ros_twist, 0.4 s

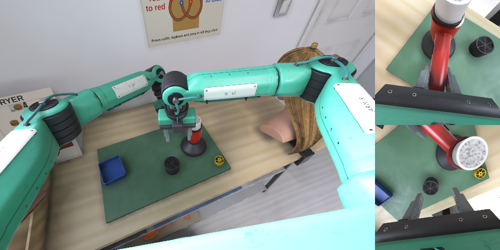R 495 -35 180, 0 0 -100, -7 -100 0, 64. L 638 -44 105, -46 -35 -82, -61 79 1, 31. Base. Head -9 49. Camera 133 -12 668, 64 -10 -76, -15 -99 0

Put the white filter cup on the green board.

right_twist: {linear: {x: 0.067, y: -0.073, z: 0.065}, angular: {x: 0.00, y: 0.01, z: -1.92}}
right_gripper: {position: 0.064}
left_twist: {linear: {x: 0.000, y: 0.000, z: 0.000}, angular: {x: 0.00, y: 0.00, z: 0.00}}
left_gripper: {position: 0.000}
cmd_vel: {linear: {x: 0.000, y: 0.000}, angular: {z: 0.000}}
head: {pan: 0.00, tilt: 0.00}
